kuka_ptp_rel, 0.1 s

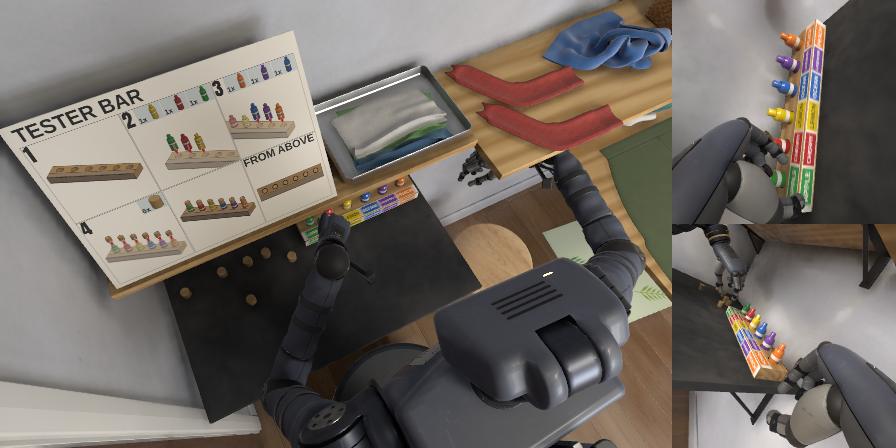R joints 1 52 6 81 118 -74 -73, 469 -386 72, 16 50 -85, 52 69 50, 10, tips 15 29 124, 15 65 125, 6 43 74, -10 40 66, -21 39 60. L joints 23 14 -40 119 11 -82 -10, 495 31 80, 35 20 -92, -61 79 -6, 22, tips 15 -21 125, 15 -73 126, 6 -43 74, -10 -40 66, -21 -39 59. Torso joints 671. Base. Camera 98 219 1085, 38 -20 -90, -47 -88 0

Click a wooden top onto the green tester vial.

R: PTP_REL {A1 0.02, A2 -0.10, A3 -0.07, A4 -0.14, A5 -0.05, A6 0.00, A7 -0.16}
L: PTP_REL {A1 -1.98, A2 0.83, A3 3.11, A4 0.83, A5 0.46, A6 -0.36, A7 -2.32}
SET_torso({t1 1.3})
